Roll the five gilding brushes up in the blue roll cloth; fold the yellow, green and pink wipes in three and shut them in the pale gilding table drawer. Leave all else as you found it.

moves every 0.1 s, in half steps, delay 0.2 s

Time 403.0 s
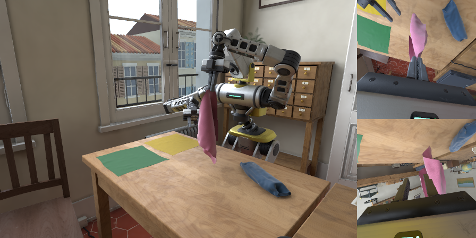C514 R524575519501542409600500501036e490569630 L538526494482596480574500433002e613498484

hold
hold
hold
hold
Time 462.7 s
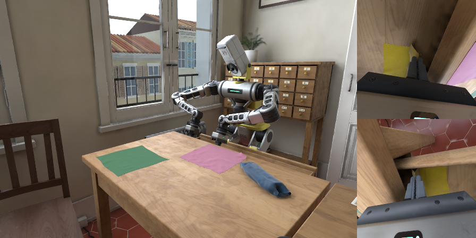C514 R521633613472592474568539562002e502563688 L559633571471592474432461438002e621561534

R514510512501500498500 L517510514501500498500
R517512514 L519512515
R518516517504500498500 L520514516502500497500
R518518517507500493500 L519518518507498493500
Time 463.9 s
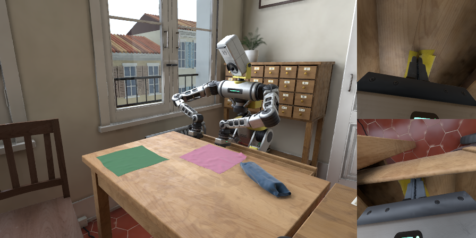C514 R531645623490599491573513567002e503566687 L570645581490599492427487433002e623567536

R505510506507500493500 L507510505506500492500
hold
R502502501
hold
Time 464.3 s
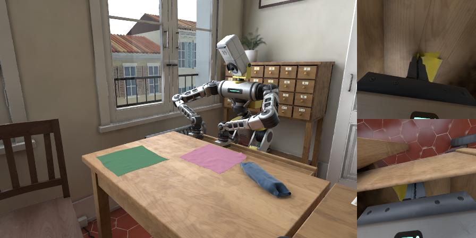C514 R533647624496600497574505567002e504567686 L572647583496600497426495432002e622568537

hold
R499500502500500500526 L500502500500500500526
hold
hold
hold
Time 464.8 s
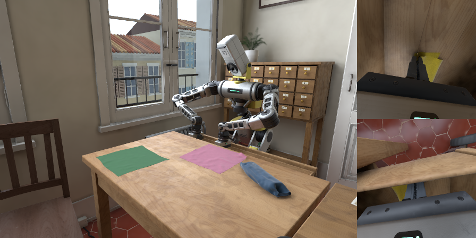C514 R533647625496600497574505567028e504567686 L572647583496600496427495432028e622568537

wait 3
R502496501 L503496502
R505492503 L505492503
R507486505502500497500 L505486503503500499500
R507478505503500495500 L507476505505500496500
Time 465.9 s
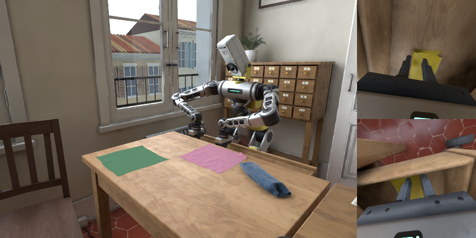C514 R534638626500600500574501568028e502563687 L573638584499600500426499432028e622563535

R495406497 L496406495
R493402495 L495404494
R491410492 L491410492
R488422489 L488420489
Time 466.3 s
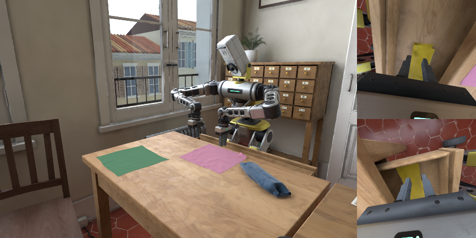C514 R533618625500600500574500568028e500553688 L572618583500600500426500432028e623553532

R485438487 L486438488e496460499
R486456488 L486456488
R493478493 L492478494
hold
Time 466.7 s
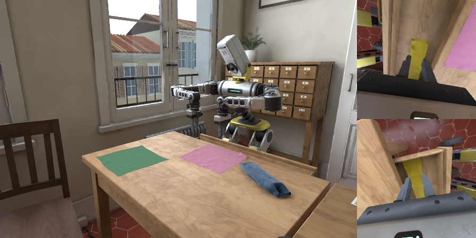C514 R530603622500600500574500568028e499547688 L570603581500600500426500432028e623545532

L500500500
hold
R501500496 L501500496
R505496479 L502496480
R508490460500500500503 L504490459500500500503
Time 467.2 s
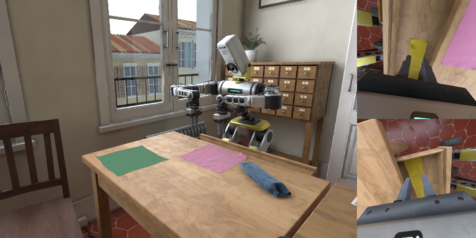C514 R530603622500600500574500568028e499547687 L569603580500600500426500432028e623544532

R511488437 L508488435
R512486419 L511488417500500500504
R514488405e513490407 L511490406
R515492401500500500503e520492407 L512492401500500500506
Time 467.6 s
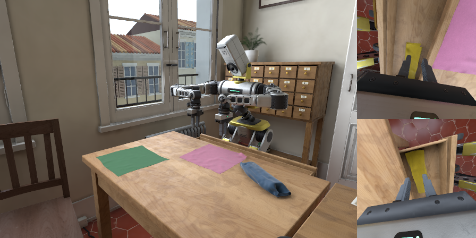C514 R533600609500600501574499568031e500546673 L571600567500600500426500432028e632543529

R513496400e527492407 L511494399
R511498399e533498413 L509498399
R509502399e541502412 L507504401
R509508399 L507506401
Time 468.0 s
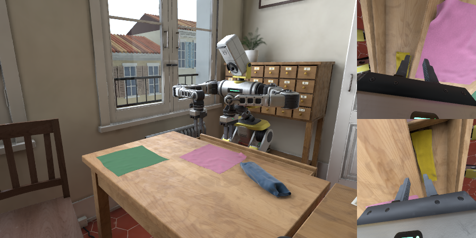C514 R536599586501600501574499568034e506545652 L574599545500600501426501432034e644543527

R506516400 L507516401
R502522402 L504522403
R501526411 L502526412
R500528422 L500526425
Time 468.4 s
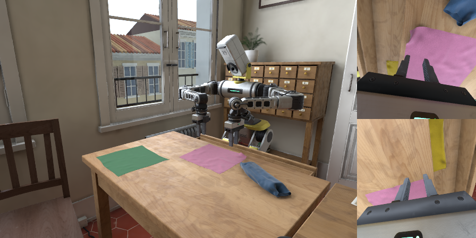C514 R537602564501600501574498567034e519546634 L575602523500600501426501432034e647544527

R499524441 L500520444
R498516460 L500514461
R496510481 L501506481
R499504494
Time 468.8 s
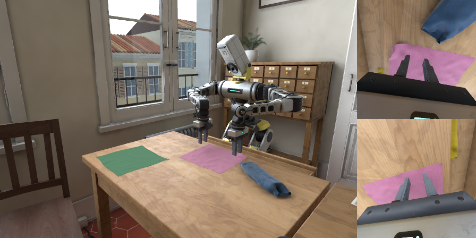C514 R538606551501600501574499567034e532548622 L576607510500600501426501432034e645546527

L500500500
hold
R498502499 L500502500
R498514499 L500514500
R498528499 L502526501e500500500
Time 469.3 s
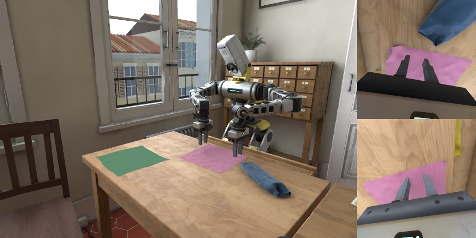C514 R538607550500600501574499568034e533549622 L576607509500600500426500432034e645546527

R498532499 L502532501e502506501
R498528499 L502528501e502512501
R500516500 L500518500e502506501
R500506500 L500506500
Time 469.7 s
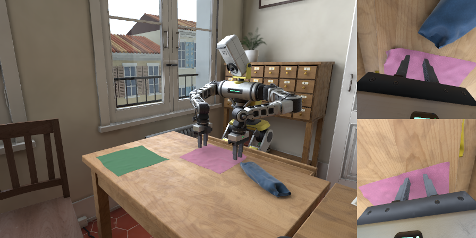C514 R537612550500600501574499567034e534552622 L576612509500600500426500432034e645548527

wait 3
R500504500 L500502500
R500508500 L500504500
R500510500 L500506500
R500512500500500500494 L500508500500500500494
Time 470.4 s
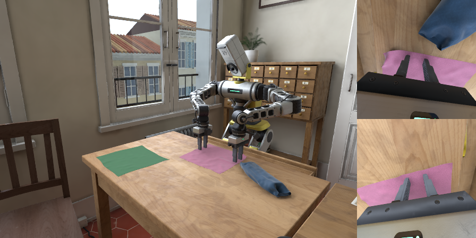C514 R537614550500600500574499568034e534552621 L576614509500600500426500432034e645548527

hold
hold
hold
R499510502500500500494 L500508500500500500494
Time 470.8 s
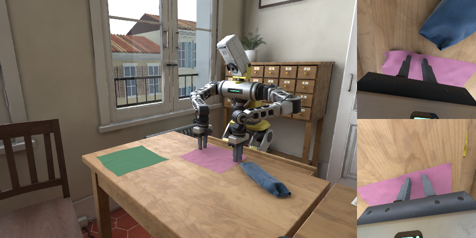C514 R537614550500600500574500568028e534552621 L576614509500600500426500432028e645548527

hold
R499512502500500500494 L500508500500500500495
hold
R498512499501500498495 L501508498503500499494
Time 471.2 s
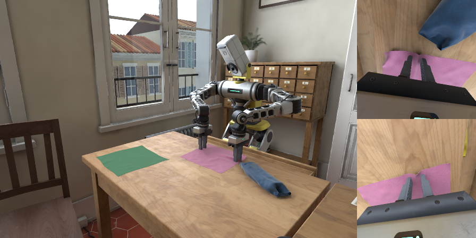C514 R537614550500600500574500568017e534553622 L576614509500600500426500432018e645548527

hold
R500510500 L499508497500500500500
hold
L500508500
hold
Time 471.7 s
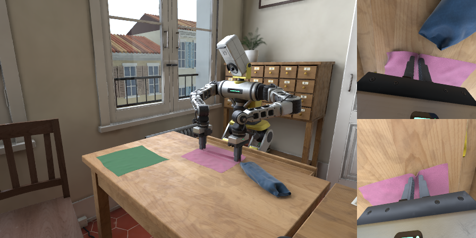C514 R537614550500600500574500568013e534553622 L576614509500600500426500432012e645548527

hold
R500500500 L501508498500500500494
R500490500500500500511 L501508498500500500494
R498480499
R498476499500500500515
R500484500 L500504500
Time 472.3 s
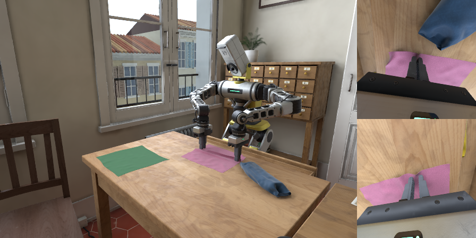C514 R537612550500600500574500568024e533551622 L576614509500600500426500432003e645548527

R501494498 L500502500
L500500500500500500495
hold
hold
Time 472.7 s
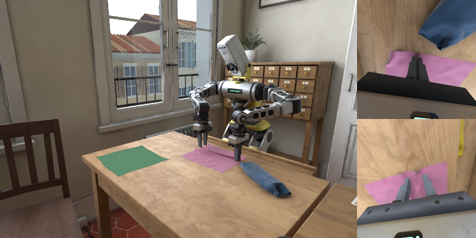C514 R537610550500600500574500567031e533550622 L576614509500600500426500432002e645548527

R497508505
R493516510500500500503
R492520512
R494520508
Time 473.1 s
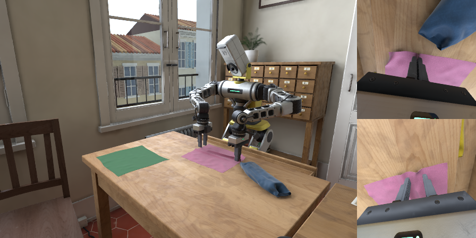C514 R537611551500600500574500567035e532551623 L576614509500600500426500432002e645548527

R498512503
R499504502
hold
hold
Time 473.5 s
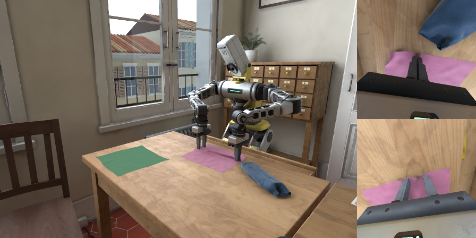C514 R536614552500600500574500567034e531553624 L576614509500600500426500432002e645548527

R500500500500500500497
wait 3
R500504500
R500506500
R500508500502500501503
R500508500502500501497
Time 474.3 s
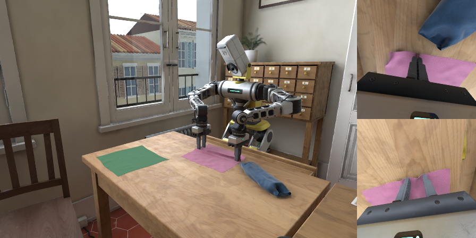C514 R536614552500600500574500567031e531553624 L576614509500600500426500432002e645548527

R500510500500500500500
hold
R502508501
R502508501500500500493
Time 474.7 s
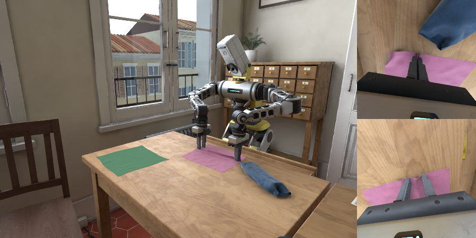C514 R536614552500600500574500568029e531553624 L576614509500600500426500432002e645548527

hold
R500508500500500500495
hold
R500510500500500500494
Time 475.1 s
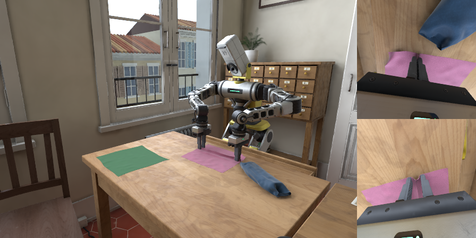C514 R536614552500600500574500568018e531553624 L576614509500600500426500432002e645548527

hold
R499508502
hold
hold
R500508500502500501494
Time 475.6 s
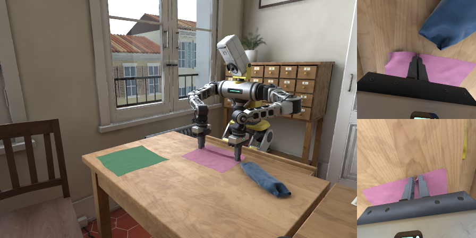C514 R536614552500600500574500568012e531553624 L576614509500600500426500432002e645548527

R500508500502500501494
R500508500500500500495
R499508502501500498495
hold
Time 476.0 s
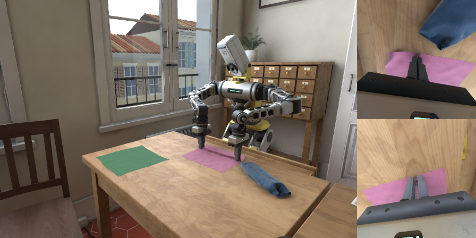C514 R536614552499600500574500568007e531553624 L576614509500600500426500432002e645548527

hold
hold
R500504500
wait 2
R502492501 L500490500
R502478501 L500476500
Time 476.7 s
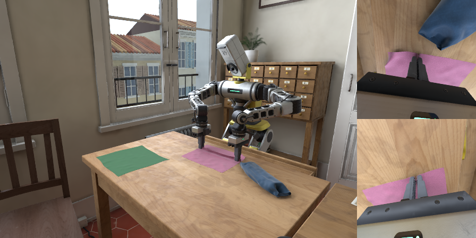C514 R536614552500600500574500567007e531553623 L576614509500600500426500432002e645548527

R500462500 L501462498
R500452500 L501454498
R499450502 L500450500
R499450502 L500448500501500498500
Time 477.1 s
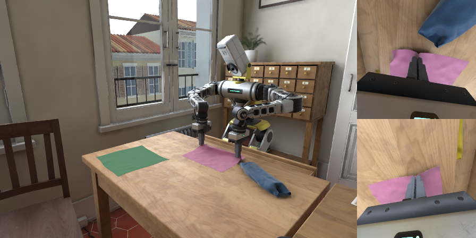C514 R536606552500600501574500567002e530549624 L576606509500600500426500432002e646545527

R500450500 L500448500
R501450498 L500452500
R502460501 L500464500
R502474501 L500476500
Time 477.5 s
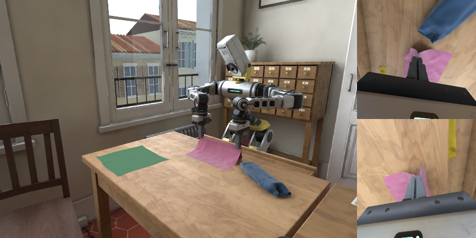C514 R536595552500600501574500567002e530544624 L576595509500600500426500432002e646542527

R500488500 L498486499
hold
hold
hold
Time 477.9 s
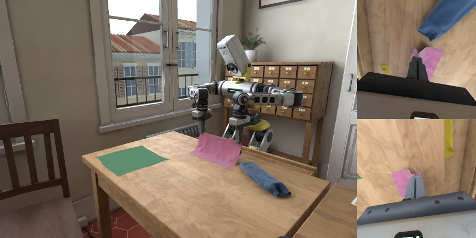C514 R536591552500600501574499568002e530542624 L576591509500600500426501432002e645540527

hold
hold
hold
hold
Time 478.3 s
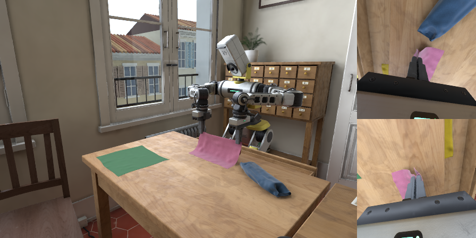C514 R536592552500600501574499568002e530542624 L576591509500600500426500432002e645540527

hold
hold
hold
hold
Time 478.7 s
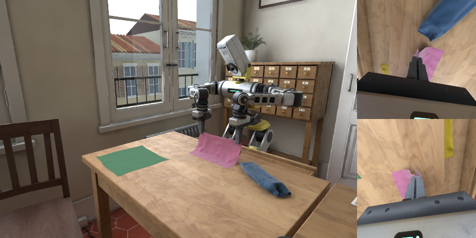C514 R536592552500600501574499568002e530542624 L576592509500600500426501432002e645540527

hold
hold
hold
hold
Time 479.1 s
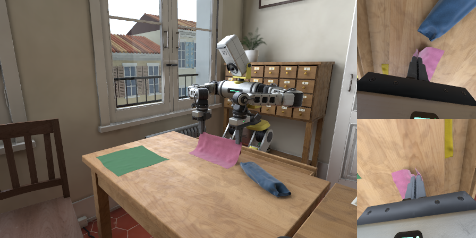C514 R536592552500600501574499568002e530542624 L576592509500600500426501432002e645540527

R500486500 L502484501
R502470501 L502466501e506482502
R506456502 L506452502e506472502
R511448502e502466501 L511444502e509476504
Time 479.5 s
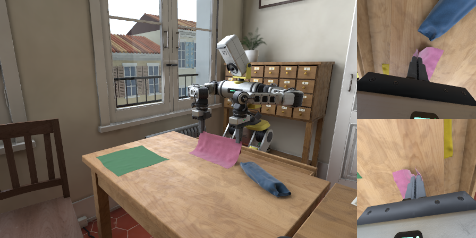C514 R536588552500600501574500567002e530541624 L576588509500600500426500432002e646539527

R517444504500502500500 L515440503
R524442507 L523440506500502500500
R539446510500500500500 L539444510
R553452515 L553452515
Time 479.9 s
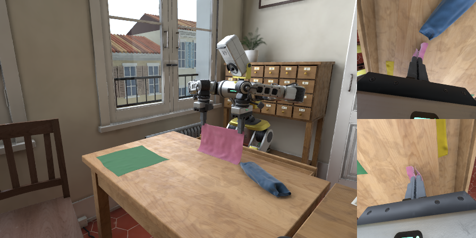C514 R540576553500600500574500567002e531534624 L580575510500600500426500433002e648534528

R560470519 L561468517
R563488521 L564488520
R566500524 L566500524500500500500
R570502526e500498500 L570504526
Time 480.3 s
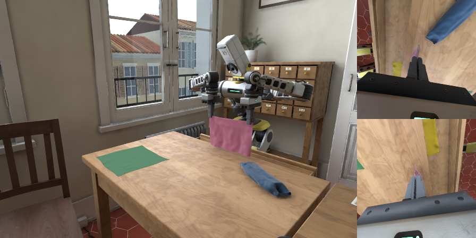C514 R552569557500600500574500567002e531531624 L592568514500600500426500433002e660533529

R566504528500500500500e501482503 L568504528
R563508529e501484503 L564508530
R562518533e499500502 L562518533
R563528536e502506497 L561528535
